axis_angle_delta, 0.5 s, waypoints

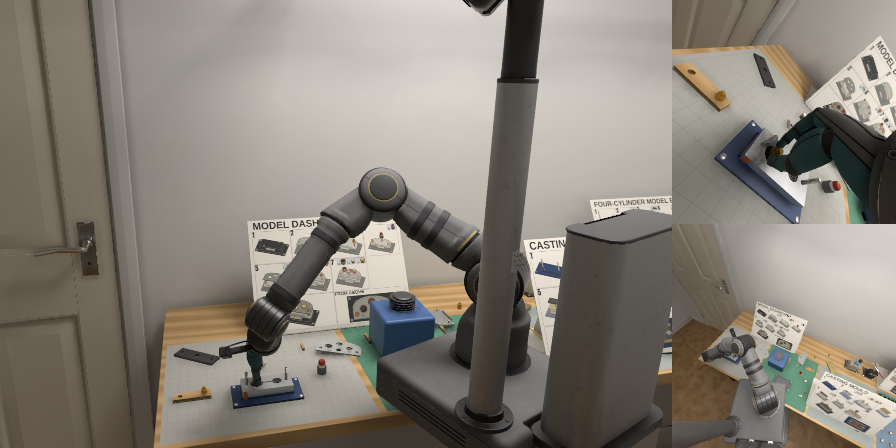R 368 343 861, 3 -2 -100, 94 -34 4, 5, tips 13 27 105, 13 51 105, 6 37 54. Base. Camera -530 777 1472, 79 -55 -27, -57 -82 1

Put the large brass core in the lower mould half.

position: 0.0 0.0 0.0; rotation: -0.03 -1.00 0.05 0.3; gripper: 0.7; thumb: 0.0 -0.2 0.0; index: 0.0 0.2 0.0; middle: 0.0 0.0 0.0
base: 0.0 0.0 0.1
